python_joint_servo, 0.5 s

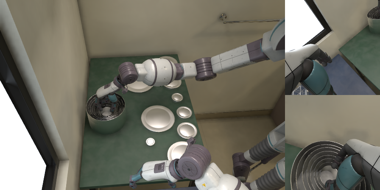R joints 57 19 -32 78 26 -69 30, 877 -122 90, 1 16 -99, 100 0 1, 22, tips 21 29 153, 22 88 154, 9 56 79. L joints 31 52 -12 127 40 -86 35, 599 325 213, 1 -1 -100, -100 1 -1, 119, tips 21 14 152, 30 -130 154, 5 -130 155. Torso joints 525. Base. Camera 607 755 1141, 6 -69 -72, -100 -9 0
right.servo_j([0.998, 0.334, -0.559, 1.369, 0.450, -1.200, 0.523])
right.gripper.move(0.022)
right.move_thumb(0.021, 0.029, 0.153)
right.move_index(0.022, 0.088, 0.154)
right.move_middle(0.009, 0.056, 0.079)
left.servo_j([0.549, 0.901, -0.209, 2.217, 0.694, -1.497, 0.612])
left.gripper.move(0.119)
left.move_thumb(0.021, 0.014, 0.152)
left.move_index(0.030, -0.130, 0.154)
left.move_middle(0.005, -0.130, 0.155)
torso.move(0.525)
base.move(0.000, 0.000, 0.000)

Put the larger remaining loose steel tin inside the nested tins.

right.servo_j([0.996, 0.331, -0.560, 1.362, 0.447, -1.193, 0.523])
right.gripper.move(0.007)
right.move_thumb(0.023, 0.044, 0.149)
right.move_index(0.025, 0.072, 0.151)
right.move_middle(0.009, 0.055, 0.082)
left.servo_j([0.551, 0.901, -0.210, 2.216, 0.695, -1.498, 0.611])
left.move_thumb(0.021, 0.013, 0.152)
